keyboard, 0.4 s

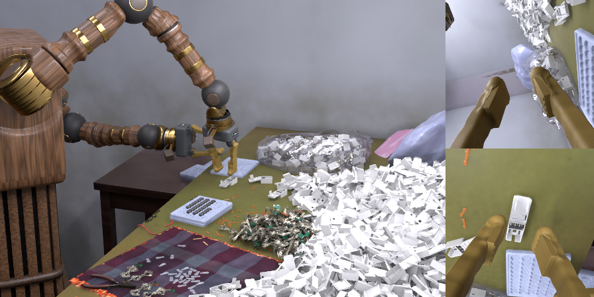R -3 660 1843, 10 99 14, -81 0 58, 28. L -21 631 1951, 93 0 -36, 0 100 0, 24. Camera 714, 0 31 95, 100 1 0

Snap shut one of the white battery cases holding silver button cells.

R> d9 f26 w11 q3
